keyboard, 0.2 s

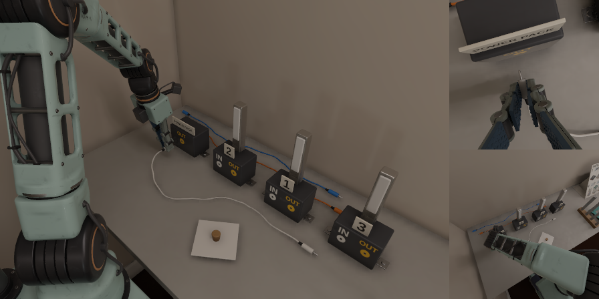R -172 585 772, 14 98 15, 74 0 -67, 10. Camera 643, 1 62 79, 100 -1 0

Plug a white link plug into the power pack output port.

> d2 x10
